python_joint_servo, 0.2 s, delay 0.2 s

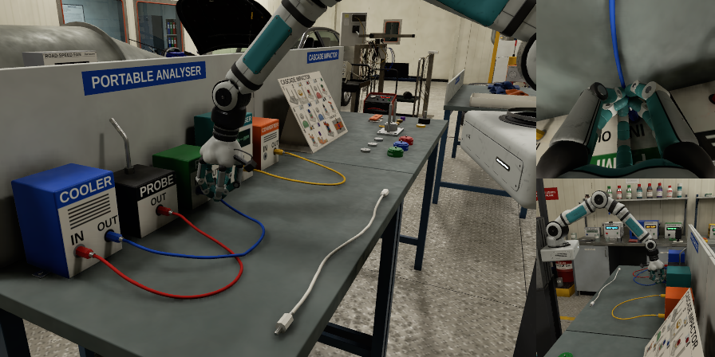R joints 15 54 84 -1 30 -17, 696 -177 46, 21 -6 -98, 98 4 20, 6, tips 0 -13 146, 14 -8 146, 7 9 144, -9 4 143, -2 -4 141. Torso joints 800. Base. Camera 405 774 419, 16 -93 -32, -99 -17 0
arm.servo_j([0.270, 0.938, 1.470, -0.013, 0.518, -0.289])
arm.gripper.move(0.006)
arm.move_thumb(0.000, -0.013, 0.146)
arm.move_index(0.014, -0.008, 0.146)
arm.move_middle(0.007, 0.009, 0.144)
arm.move_ring(-0.009, 0.004, 0.143)
arm.move_little(-0.002, -0.004, 0.141)
torso.move(0.800)
base.move(0.000, 0.000, 0.000)

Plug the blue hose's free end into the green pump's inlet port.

arm.servo_j([0.269, 0.913, 1.516, -0.016, 0.475, -0.285])
arm.gripper.move(0.026)
arm.move_thumb(0.000, 0.015, 0.125)
arm.move_index(-0.023, 0.008, 0.112)
arm.move_middle(-0.014, -0.020, 0.113)
arm.move_ring(0.014, -0.020, 0.113)
arm.move_little(0.024, 0.008, 0.115)
base.move(0.001, 0.000, 0.000)
